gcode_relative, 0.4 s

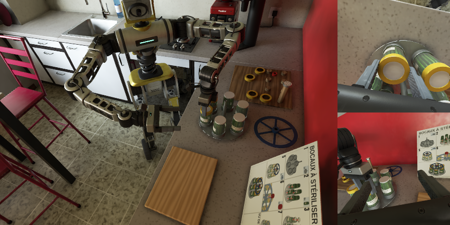R 573 10 1109, 27 96 -10, 96 -27 0, 95. L 473 185 998, 0 0 -100, -75 67 0, 58. Base. Camera 1106 -112 1725, -68 12 -73, 27 96 -10

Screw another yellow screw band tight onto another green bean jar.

T1 G91 G1 X0.0 Y-0.4 Z0.4
T2 G91 G1 X0.4 Y-0.2 Z-1.3 A-0.1 B-0.2 C0.0 S75.5
